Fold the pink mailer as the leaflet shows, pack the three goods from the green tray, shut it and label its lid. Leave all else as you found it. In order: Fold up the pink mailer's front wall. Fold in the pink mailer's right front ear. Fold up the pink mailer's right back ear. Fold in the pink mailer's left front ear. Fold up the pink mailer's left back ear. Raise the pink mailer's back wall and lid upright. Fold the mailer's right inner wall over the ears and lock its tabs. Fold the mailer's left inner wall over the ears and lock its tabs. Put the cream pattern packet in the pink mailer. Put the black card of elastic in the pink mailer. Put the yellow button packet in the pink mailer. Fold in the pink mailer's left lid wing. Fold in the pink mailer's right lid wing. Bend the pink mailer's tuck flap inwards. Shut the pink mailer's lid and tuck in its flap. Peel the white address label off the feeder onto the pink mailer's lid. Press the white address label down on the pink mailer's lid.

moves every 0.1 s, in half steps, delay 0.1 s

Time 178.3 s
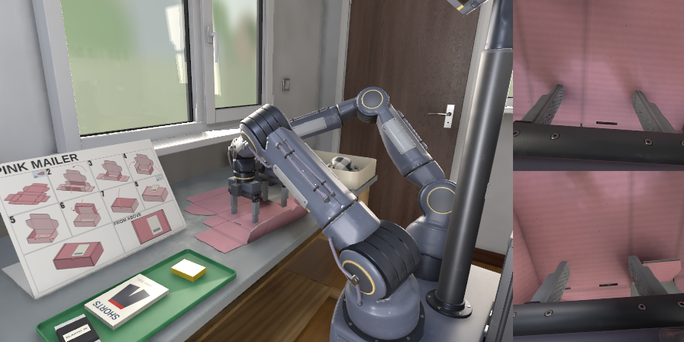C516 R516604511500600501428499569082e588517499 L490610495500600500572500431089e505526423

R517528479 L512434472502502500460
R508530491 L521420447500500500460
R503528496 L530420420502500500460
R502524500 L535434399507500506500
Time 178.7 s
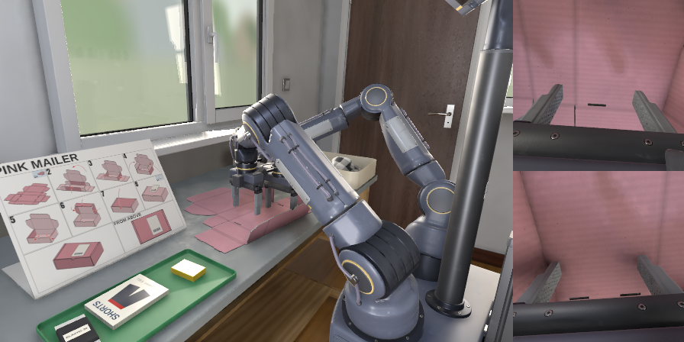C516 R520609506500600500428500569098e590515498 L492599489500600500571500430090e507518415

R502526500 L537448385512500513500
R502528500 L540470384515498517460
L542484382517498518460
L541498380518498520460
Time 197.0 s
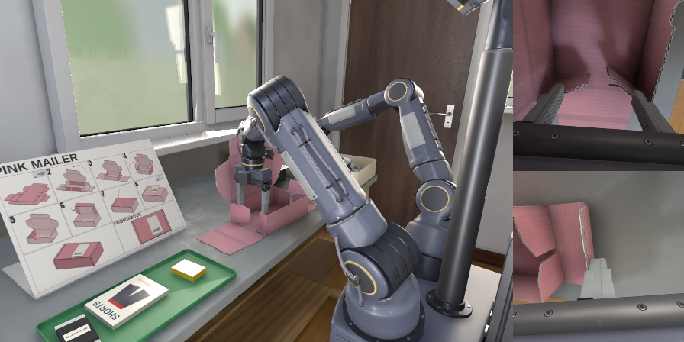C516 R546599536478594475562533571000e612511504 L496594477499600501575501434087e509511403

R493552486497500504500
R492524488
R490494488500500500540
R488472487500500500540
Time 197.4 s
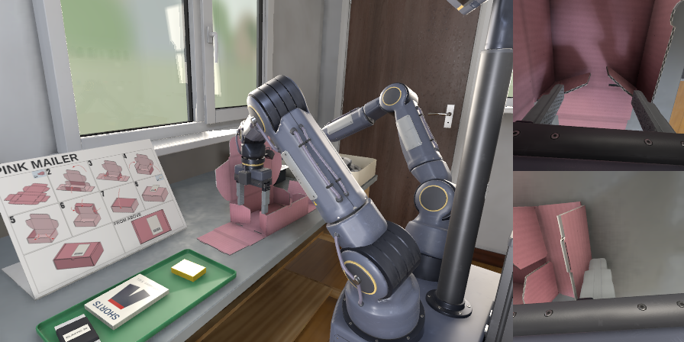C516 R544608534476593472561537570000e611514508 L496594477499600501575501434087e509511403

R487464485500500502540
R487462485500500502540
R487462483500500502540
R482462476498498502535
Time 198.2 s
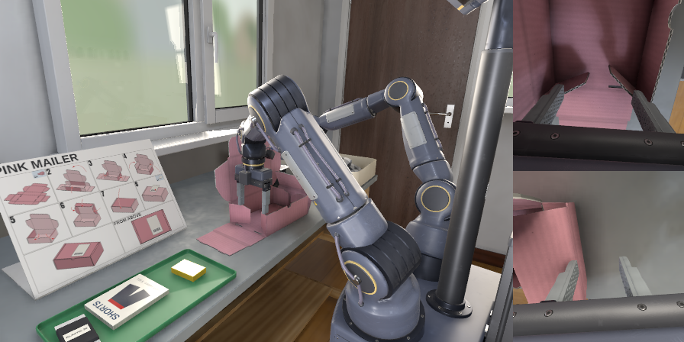C516 R539594528475592471561538570052e612510502 L497594477499600501575501434087e509511403

R462494456
R466500458
R469506463500498500490
R474506468502500498500
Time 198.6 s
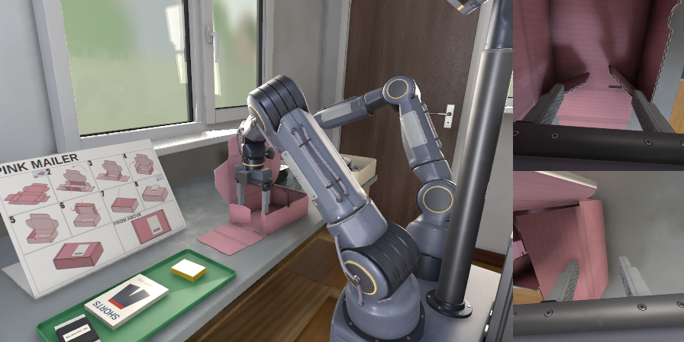C516 R531593520475593472561537570051e609509500 L497594477499600501575501434087e509511403

R482506478505500495500
R492502488
R497502495502500498500
hold
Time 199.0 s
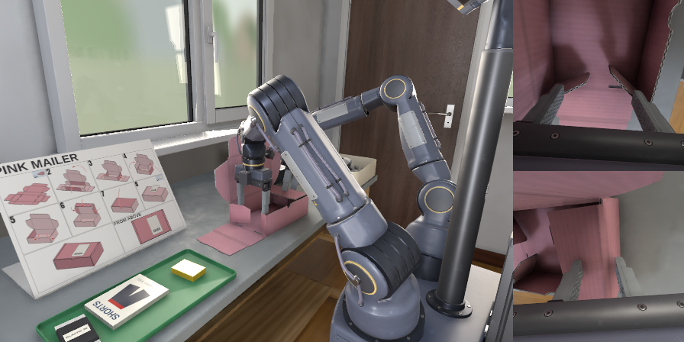C516 R527594515477594474562535571041e606509498 L497594477499600501575501434087e509511403

hold
hold
hold
R496514499517500497500
R492526498535500497493
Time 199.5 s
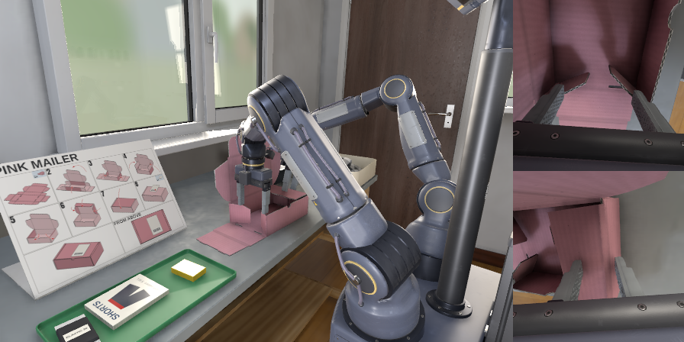C516 R527594515478594475562534571041e606509498 L497594477499600501575501434087e509511403

R491532502545502499500
R494532511547504501492
R491530514546506505500
R489526516545506511500
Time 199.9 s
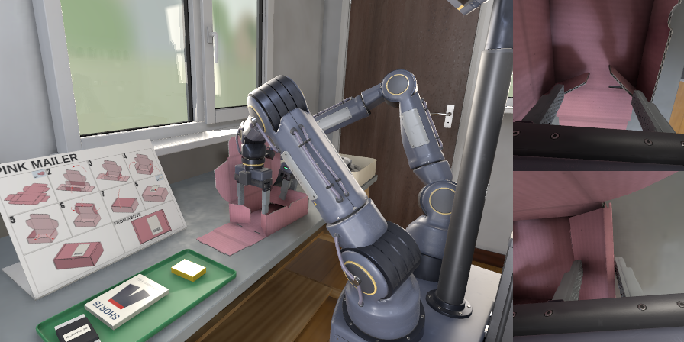C516 R526600516478597505563510577034e603505491 L497594477499600501575501434087e509511403

R491520516539504520483
R496512518529502526479
R497510514522500525500
R499514514516502520491
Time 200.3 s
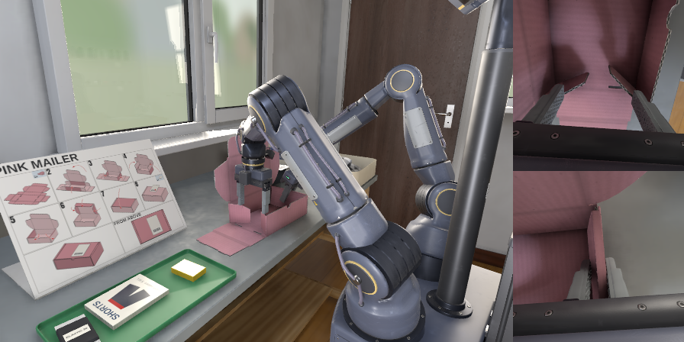C516 R524603519464588530564501577017e601501482 L497594477499600501575501434087e509511404

R500514512510502510500
R498514508505502503495
hold
hold
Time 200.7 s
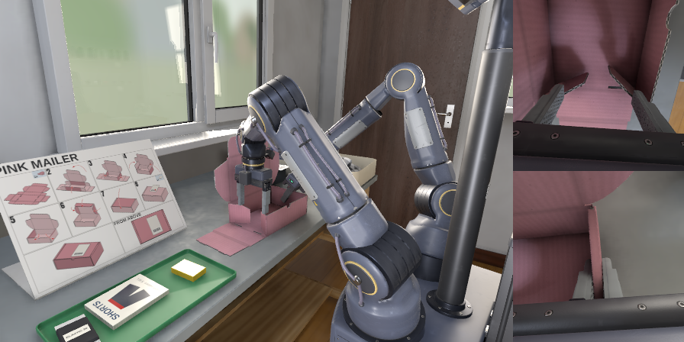C516 R524604520458584535564500577009e600500477 L497594477499600501575501434087e509511403

R499518504
R499528504
R499536504
R499540504
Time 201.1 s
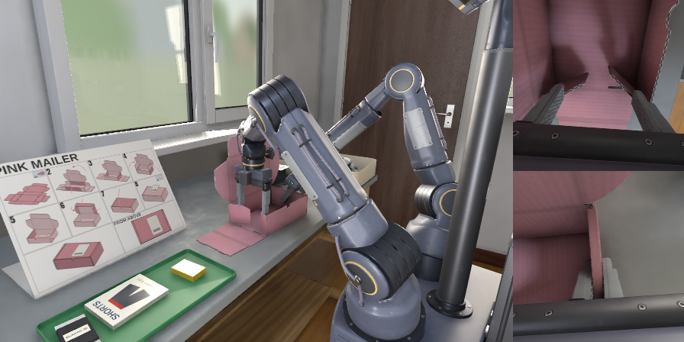C516 R524605520458583535564500577010e599500477 L497594477499600501575501434087e509511404

R501538504
R501534504498504500503
R501528504498504500497
hold
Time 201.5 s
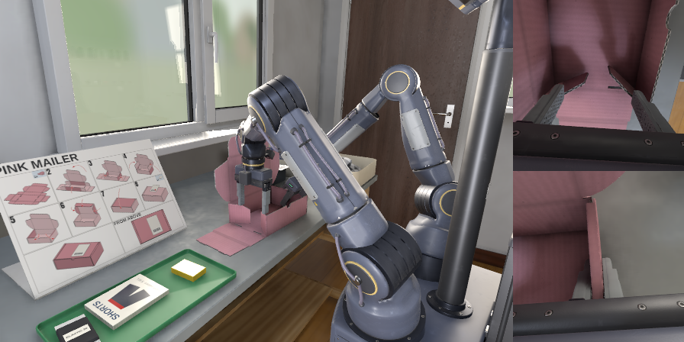C516 R524608521457583535564500577010e597501477 L497594477500600501575501434087e509511404

hold
R501522504500502500496
hold
R499520504504502501497
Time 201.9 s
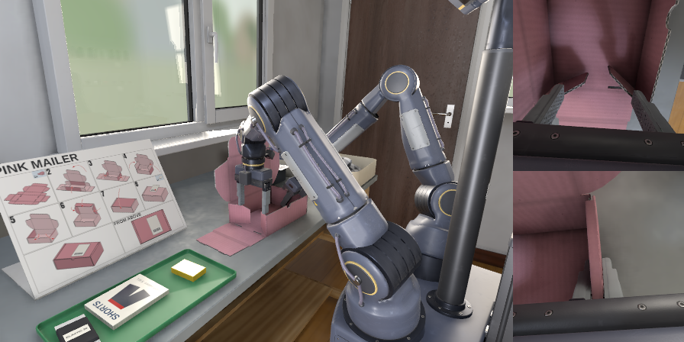C516 R524608520459585534564501577009e597502478 L497594477500600501575501434087e509511404

hold
hold
R499520504502502502506
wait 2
R500514502502502502490 L489516485
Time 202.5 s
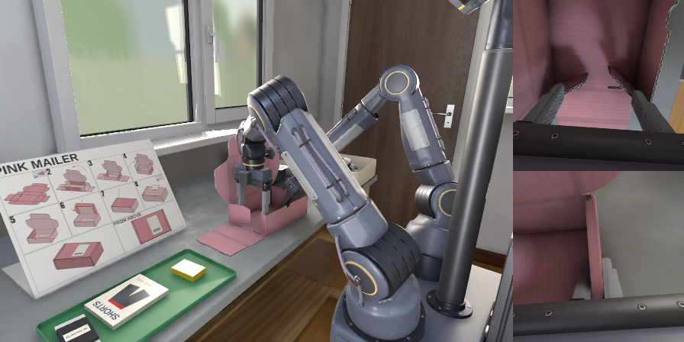C516 R524608520459585534564500577009e597502478 L497594477500600501575501434087e509511404

R500510498502500502500 L481510474e490500480
R500508498 L476502469
R502508498504500503500 L484490476
L487474483
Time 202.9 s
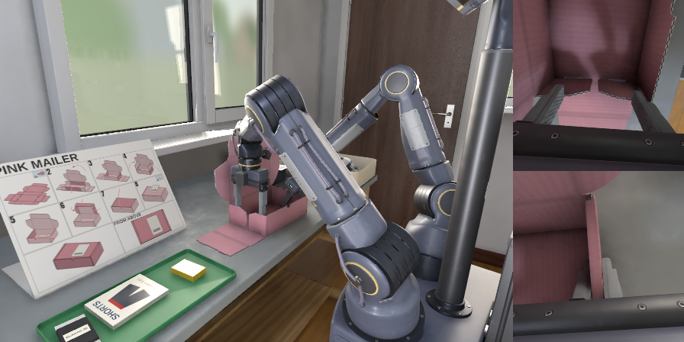C516 R524608520459585534564500577009e597501478 L494594474500600501576500435088e508511400

L487462483500500502460
L475462474500494500460
L461470461500486500460
L453488452500462500500
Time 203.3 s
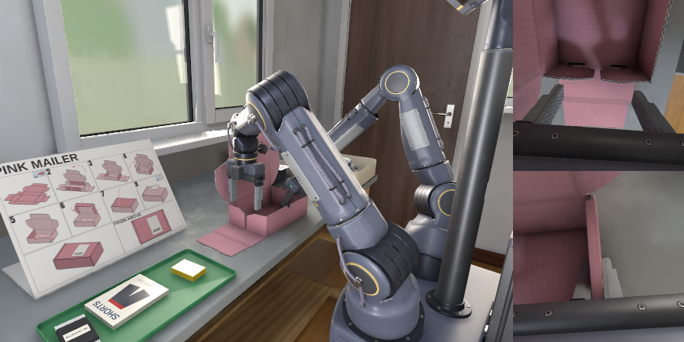C516 R524608520459585534563500577009e597501478 L490587470499600501576501435088e509509396

L449502447500438500500
L453512448500428500460
R502508502 L454518446500426500460
L454520444500424500460
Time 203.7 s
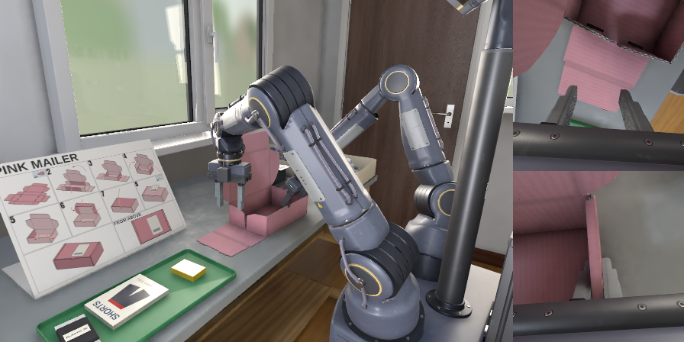C516 R524608520459585534563500577009e597501478 L480587459500600501595501469048e510507390

L456522444500424500460
L459530449498424500460
L466542454498424500462
L478554469500426500500
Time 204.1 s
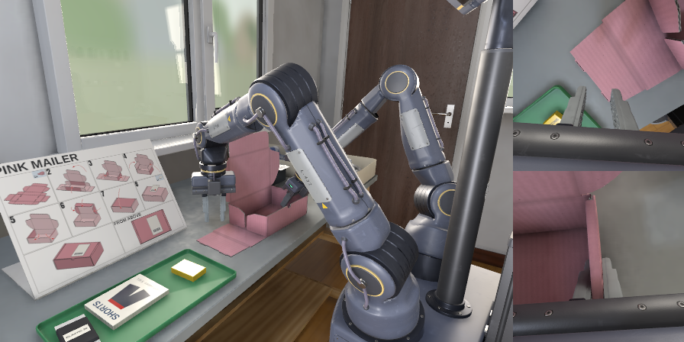C516 R524608520459585534563500577009e597501478 L470592448500600500597500524023e510506386

L487562483500428500500
L495558493500438500500
L500546498500452500500
L502524498500474500500
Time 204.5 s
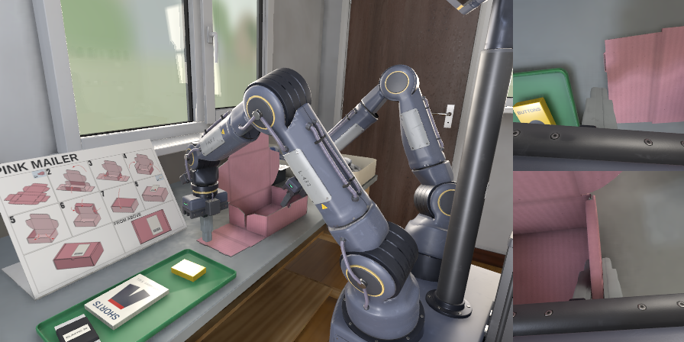C516 R524608520459585534563500577009e597501478 L467604444500600500573500569000e508508389

L502508500500490500500
hold
hold
hold
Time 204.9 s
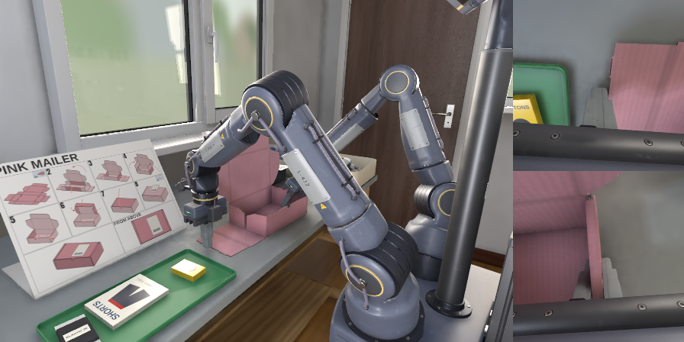C516 R524608520459585534563500577009e597501478 L467608444500600500564500577000e508509390

hold
L504512499
L508522500
L511518504
L512502511502500500500
L512490511507500495500
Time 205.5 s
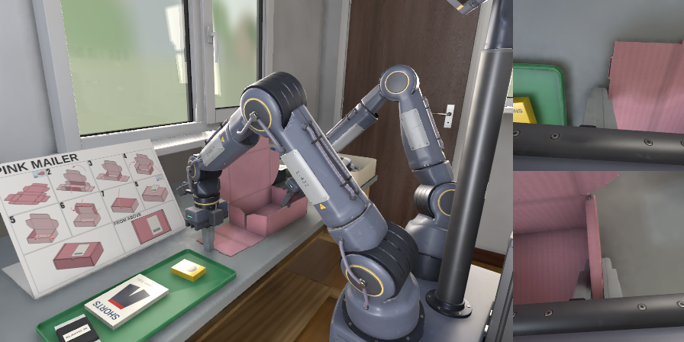C516 R524608520459585534563500577009e597501478 L468610444500600500564500577000e507509391

L509478508512500490500
L510466510515502487500
L512462513515502487500
L517460518515500489500
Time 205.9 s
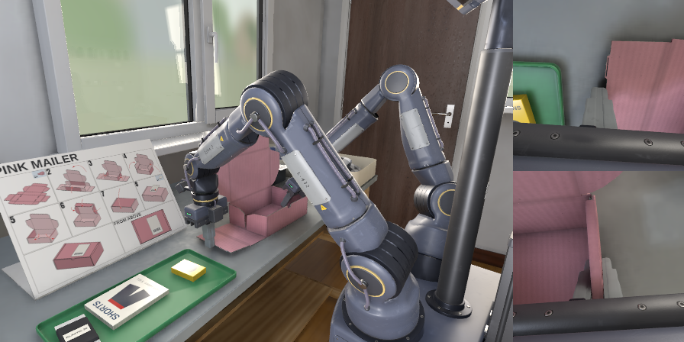C516 R525608520459585534563500577009e597501478 L468607445505600506563492577000e507509388

L520462522515500489500
L525466527515500489500
L529474530515500489500
L535482538515502487500
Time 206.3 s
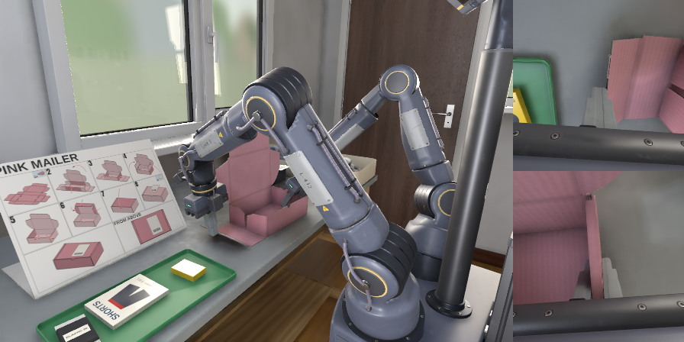C516 R525608520460585534564500577009e597501478 L471599448513598515562480576000e508508384

L537496540517502485500
L529522530515500487500
L518548520512500490500
L514558513507500493500
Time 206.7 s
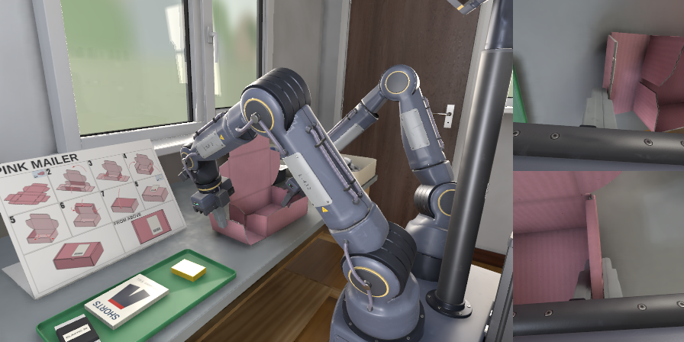C516 R525608520460585534564500577009e597501478 L477599455521594526560467573000e507509384

L511550508
L511524508
L511494508500500500540
L510472510502500502540
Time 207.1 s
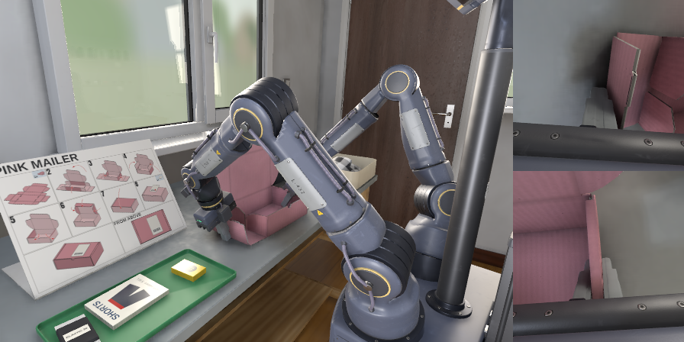C516 R525608520460585534564500577009e598501478 L479608457524593529559462572000e503512386

L512464513502502500540
L512460513500502500540
L510462510500500500540
L519460518500500498540
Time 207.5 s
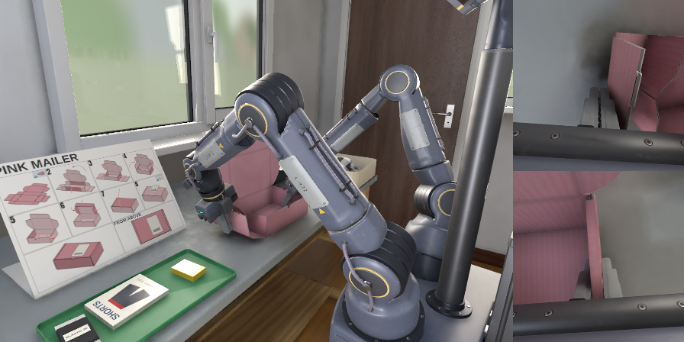C516 R525608520460585534564500577009e598501478 L479602458524593528559463572008e506510385

L527464528500500498529
L535472540
L540480545
L540486545
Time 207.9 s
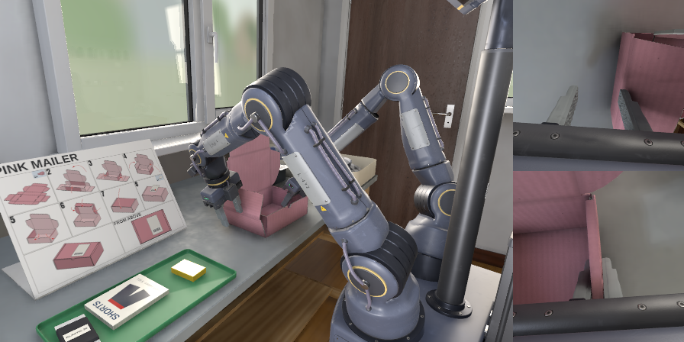C516 R525608520460585534564500577009e597501478 L484595463524593529559462572051e508508386

L536492542
L533500537
L535506538502502500490
L529508530497502504500
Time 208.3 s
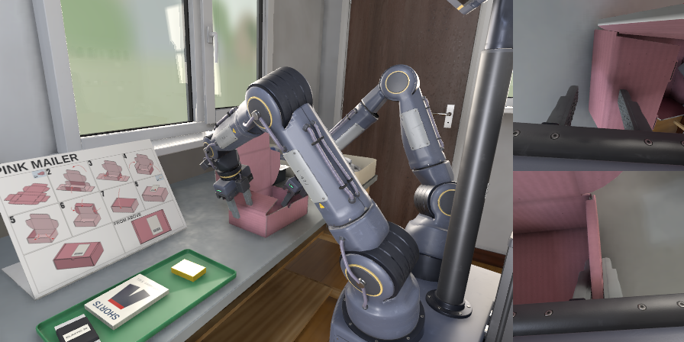C516 R525608520460585534564500577009e597501478 L491593471524593529559463572051e509508391

L520506520495500505500
L510502510
L504502503498500502500
hold
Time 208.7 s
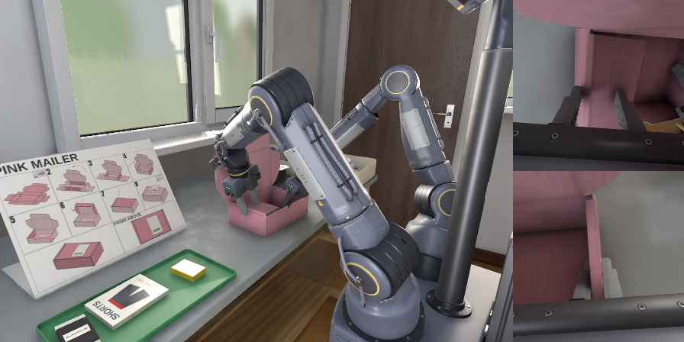C516 R525608520460585534564500577009e598501478 L495594477522594527560465572041e510508394

hold
hold
hold
L498514502496500518500
L497528504491500533493
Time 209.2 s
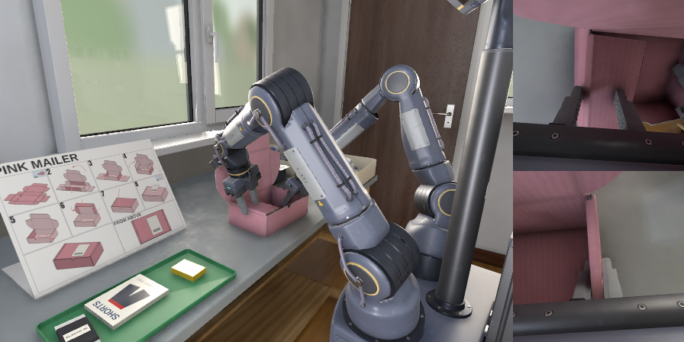C516 R525608520460585534564500577009e598501478 L495594477521594526560466572041e510508395

L495532505491498543500
L489532506495496546492
L486532507498494549500
L485532511505494546490e544490535
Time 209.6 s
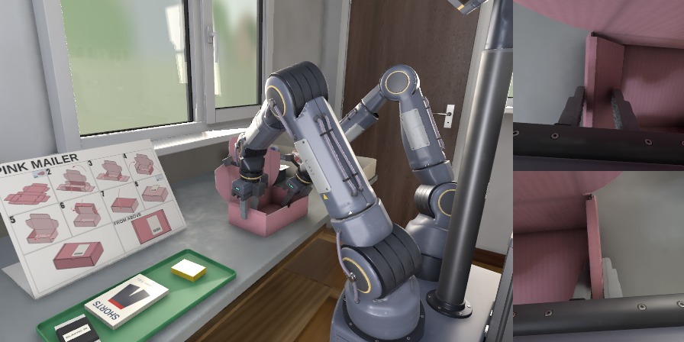C516 R525608520460585534564500577009e597501478 L493600478490597521565490575034e517505399

L482524507514496540483e540488522
L484516507522498531487e540488512
L489512504522500525500e540490512
L491512502518500520493e541492519
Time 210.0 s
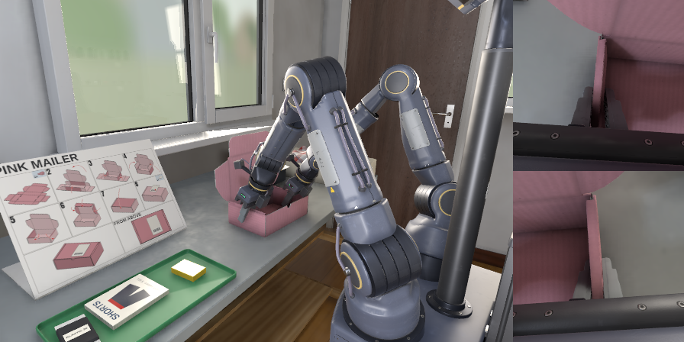C516 R525608520461585534565499576009e597501478 L489604478464589530564500577014e526502403

L494508499e529496516
L498510502503498505500e517500516
L498518502
L498526502
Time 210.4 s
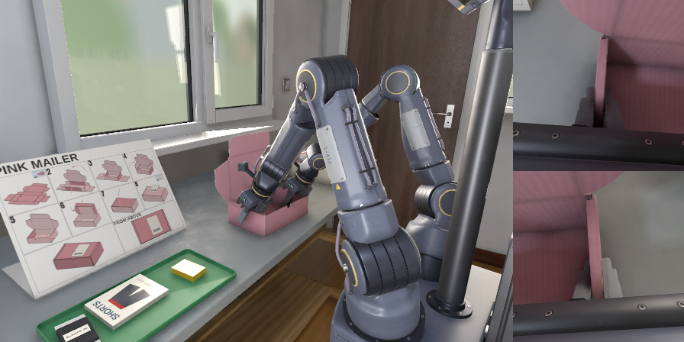C516 R525608520460585534565500576009e597501478 L488604478459584535565500576009e532500405

L500534502
L500536500
L500534500
L500532500
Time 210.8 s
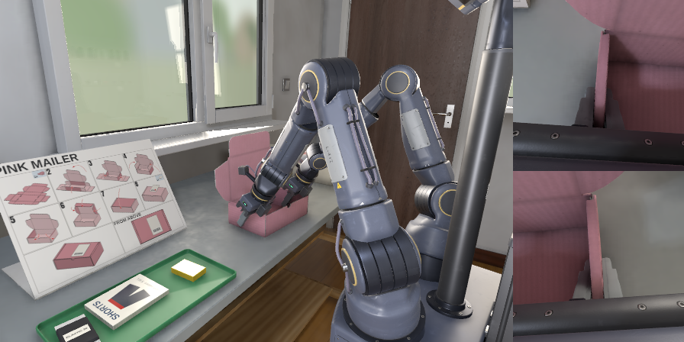C516 R525608520460585534565500576009e597501478 L488607478458583536565500576009e533501408

L500532500
hold
hold
hold
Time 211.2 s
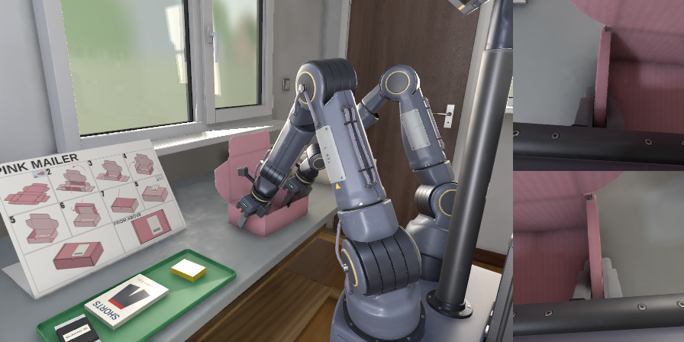C516 R525608520460585534565500576009e597501478 L488608478459584534565500576009e532501408

hold
R498502500503498505510 L500512500502500502503
R500498498503498505521 L502502500502500502521
R500496498 L502500500
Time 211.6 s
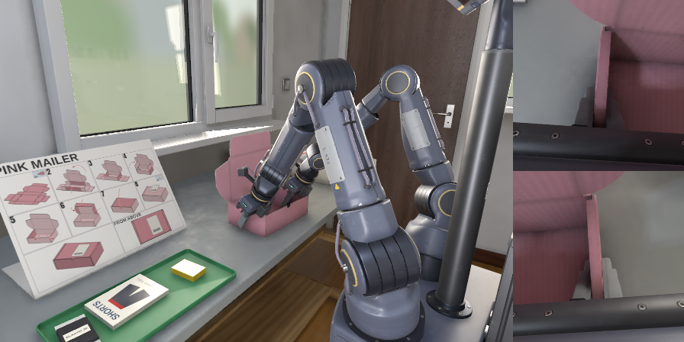C516 R525608520460585534564500576011e598501478 L488608478459585534565500576009e532501408

hold
hold
hold
L498502498
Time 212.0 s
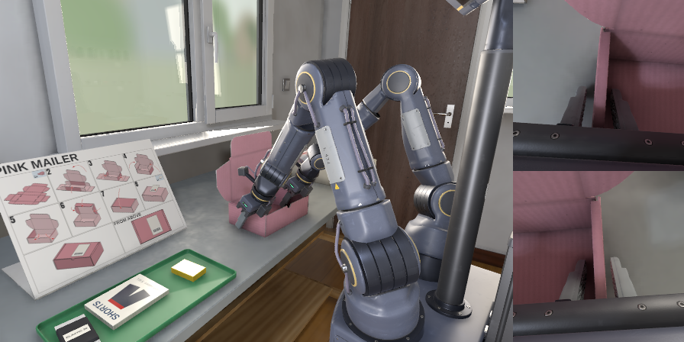C516 R525608520459584534564500577030e598501477 L489608478459584535565500576030e532501407

R504498501 L501496496
R509484498 L508474489
R512466492 L516444481
R517444487498496498500 L517412465498510500500
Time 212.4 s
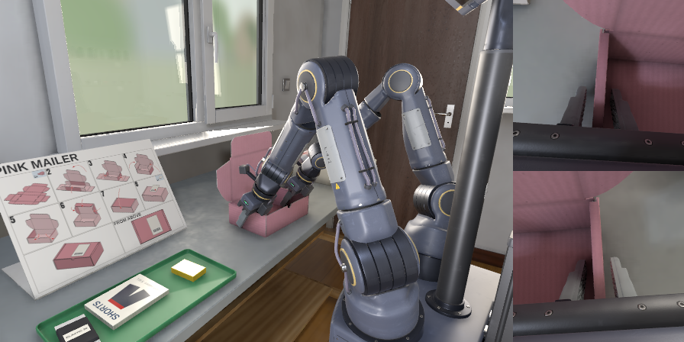C516 R526606520459584535564500577030e599500476 L490604477459584535565500576030e533500406

R519434486494490491500 L508400449492522498540
R522434494488476477500 L483420431486532499540
R521436498480464467500 L459442420482540498540
R522438504473456460500 L440466412478546498540
